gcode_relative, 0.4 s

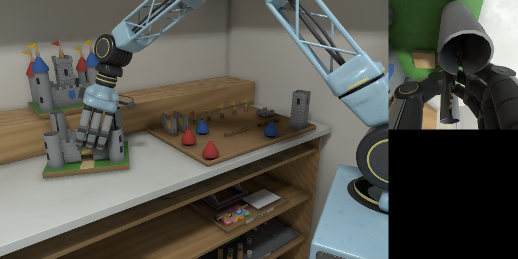R 848 91 92, 19 29 -94, -70 71 8, 0, tips 0 -12 176, 30 11 178, 0 10 178, -30 10 178. Camera 115 728 455, 47 -81 -34, -87 -50 -2

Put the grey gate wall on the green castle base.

G91 G1 X-0.2 Y0.0 Z-7.8 A0.1 B-0.4 C0.0 S0.0
